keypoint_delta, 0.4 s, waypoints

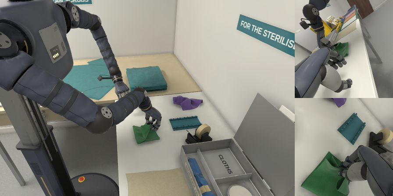R 6 705 786, -23 97 -6, 94 24 26, 0, tips 15 38 126, 21 51 126, 4 51 126, -13 54 122, -32 64 112. L -162 693 971, 14 94 -32, -39 34 85, 42, tips 15 -18 124, 21 -75 125, 4 -75 126, -13 -76 122, -28 -78 109. Base. Camera 1611, -1 56 83, 100 1 0

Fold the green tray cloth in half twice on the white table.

R513507504487496496486498496t501515495i499491497m500496498r501503500l499506500 L500500500t500500500m500499500l500500500 B500500500
